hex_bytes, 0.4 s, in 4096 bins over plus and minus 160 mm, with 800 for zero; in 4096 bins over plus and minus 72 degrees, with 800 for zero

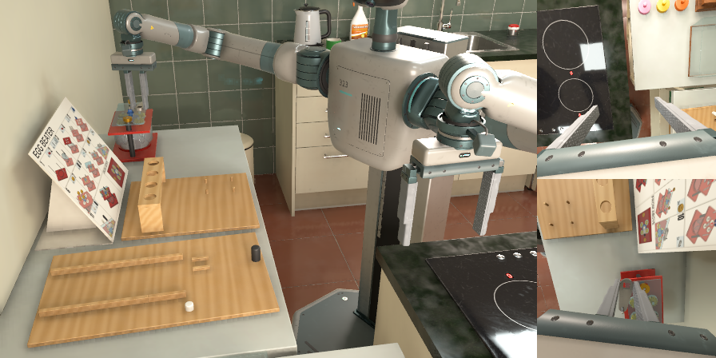R -421 539 1583, 0 100 0, -100 0 9, 30. L 288 479 736, 0 100 0, -98 0 -21, 128. Base. Camera 743, -1 46 89, 100 1 0

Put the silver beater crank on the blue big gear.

40DA448078048026FAFFF7FD8027FF800800800000800800800
